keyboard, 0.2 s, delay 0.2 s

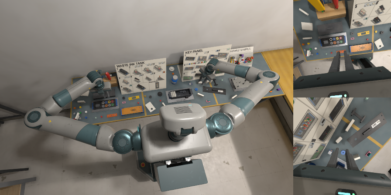R 481 1174 631, 1 100 -2, 56 -2 -83, 28. L -303 1004 426, 0 100 0, 99 0 16, 16. Base. Camera 1265, -1 92 38, 100 1 0

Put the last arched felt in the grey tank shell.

R> d18 w8 e5
